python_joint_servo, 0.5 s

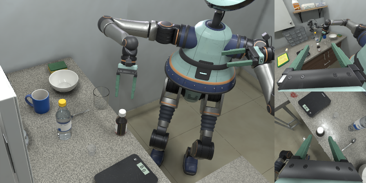R joints 95 84 -79 124 -97 77 37, 435 -340 196, 50 7 -86, 9 -100 -3, 58. L joints 56 24 -1 136 -85 87 8, 314 55 409, 24 -95 -22, -97 -22 -7, 80. Torso joints 273. Camera 1458 -169 1135, -75 -9 -66, -20 97 10
right.servo_j([1.658, 1.473, -1.385, 2.171, -1.695, 1.342, 0.638])
right.gripper.move(0.058)
left.servo_j([0.977, 0.420, -0.018, 2.372, -1.481, 1.522, 0.144])
left.gripper.move(0.080)
torso.move(0.273)

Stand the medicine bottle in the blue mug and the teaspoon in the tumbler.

right.servo_j([1.676, 1.329, -1.475, 2.060, -1.751, 1.373, 0.722])
left.servo_j([0.971, 0.420, -0.017, 2.373, -1.481, 1.521, 0.140])
torso.move(0.274)
